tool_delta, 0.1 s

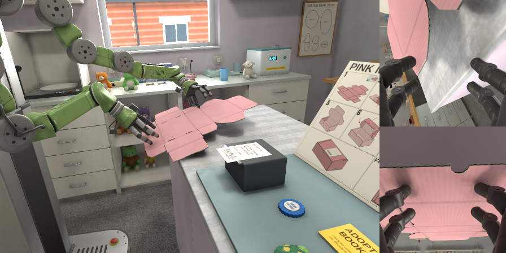R -173 351 873, 68 71 18, -25 0 97, 80, tips 18 -48 147, 18 49 147, -18 48 147, -18 -48 147. L 58 306 1159, 61 50 -61, -35 86 36, 69, tips 18 43 146, 18 -42 147, -18 -43 147, -18 43 146. Base. Camera 1208, -2 35 94, 100 5 0

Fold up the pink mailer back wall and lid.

R500500500500500500501t500500500i500500500m500500500r500500500 L501499502500500500501t500500500i500500500m500500500r500500500 B500500500
